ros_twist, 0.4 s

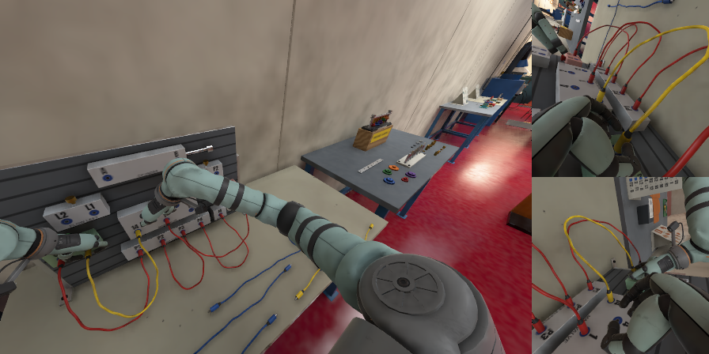R 568 -49 231, 57 -14 -81, 0 99 -17, 12, tips 14 22 91, 14 57 92, 6 37 63. L 612 141 160, 37 13 -92, -5 99 12, 12, tips 15 -22 90, 15 -55 91, 5 -37 56. Base. Head -38 31. Camera 108 -55 637, 63 -52 -57, -61 -79 5

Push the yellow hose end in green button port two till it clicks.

right_twist: {linear: {x: -0.001, y: 0.001, z: 0.000}, angular: {x: 0.00, y: 0.00, z: 0.00}}
right_gripper: {position: 0.013}
right_thumb: {thumb_x: 0.000, thumb_y: 0.000, thumb_z: 0.000}
right_index: {index_x: 0.000, index_y: 0.000, index_z: 0.000}
right_middle: {middle_x: 0.000, middle_y: 0.000, middle_z: 0.000}
left_twist: {linear: {x: -0.025, y: 0.002, z: -0.001}, angular: {x: -0.34, y: -0.50, z: -0.13}}
left_gripper: {position: 0.011}
left_thumb: {thumb_x: -0.002, thumb_y: -0.003, thumb_z: 0.000}
left_index: {index_x: 0.000, index_y: 0.000, index_z: 0.000}
left_middle: {middle_x: 0.000, middle_y: 0.002, middle_z: 0.013}
cmd_vel: {linear: {x: 0.000, y: 0.000}, angular: {z: 0.000}}
head: {pan: 0.00, tilt: 0.00}
